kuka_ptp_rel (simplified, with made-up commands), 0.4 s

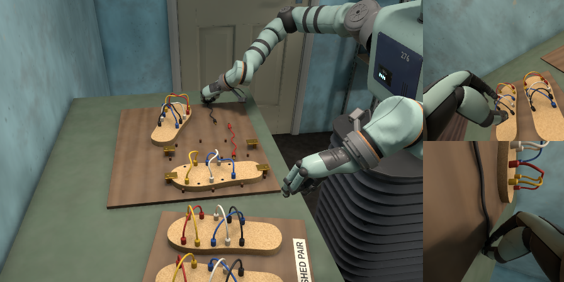R joints 51 74 -68 107 41 -83 75, 523 -422 16, 5 -63 -78, 100 7 0, 0, tips 13 30 104, 13 49 105, 6 37 56. L joints 11 86 4 139 71 -78 99, 446 310 209, 27 -19 -94, -94 -24 -22, 15, tips 13 -20 104, 13 -59 105, 6 -37 63. Torso joints 221. Base. Camera 650 758 632, -10 -82 -56, -99 12 0

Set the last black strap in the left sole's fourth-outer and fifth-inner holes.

R: PTP_REL {A1 0.50, A2 1.00, A3 0.60, A4 1.14, A5 1.39, A6 -0.68, A7 -0.44}
R: SET_middle({middle_x 0.1, middle_y 0.1, middle_z -3.1})
L: GRIP(15.1)
